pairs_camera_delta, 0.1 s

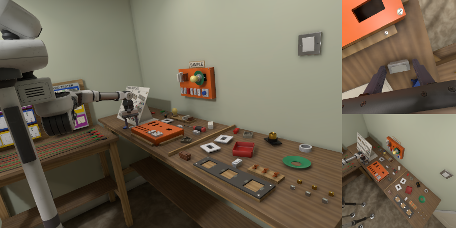R -277 87 1489, 13 96 27, -90 22 -37, 60. Base. Camera 465, -13 -96 -26

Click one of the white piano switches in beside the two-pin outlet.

position x=+0 y=+0 z=+0 grip=-27
